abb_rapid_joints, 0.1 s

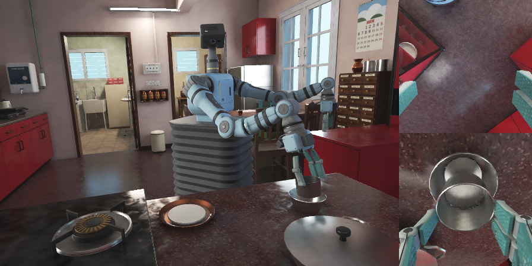R joints 50 21 66 13 -96 16, 567 -388 109, 34 -10 -93, 44 90 6, 74. L joints 68 0 46 0 -114 0, 552 212 155, 0 0 -100, 0 100 0, 120. Torso joints 317. Camera 677 -1218 421, -52 83 -20, 85 52 -4
T_ROB_R: MoveAbsJ [50.0,21.4,65.6,12.6,-96.1,16.5], vmax, fine, tool0;
T_ROB_R: g_MoveTo 73.9;
T_ROB_L: MoveAbsJ [68.3,0.0,46.1,-0.1,-114.3,0.0], vmax, fine, tool0;
T_ROB_L: g_MoveTo 120.0;
Set_torso [317.3];

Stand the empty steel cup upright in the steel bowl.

T_ROB_R: MoveAbsJ [57.6,19.7,50.3,9.6,-95.4,14.3], vmax, fine, tool0;
T_ROB_R: g_MoveTo 62.0;
T_ROB_L: MoveAbsJ [68.3,0.0,46.2,0.0,-114.4,0.0], vmax, fine, tool0;
